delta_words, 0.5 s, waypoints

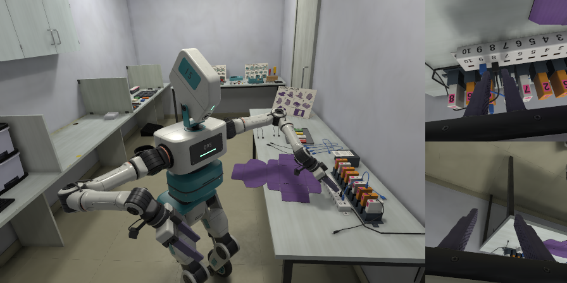R -86 638 601, 57 82 10, -18 0 98, 70. L 585 769 1075, 69 72 -7, 9 1 100, 22. Base. Camera 860, -2 40 91, 100 6 0

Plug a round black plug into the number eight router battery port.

R right 0 L left 9 up 114 tipnear 7 ccw 9 tipleft 24 open 1 B500500500
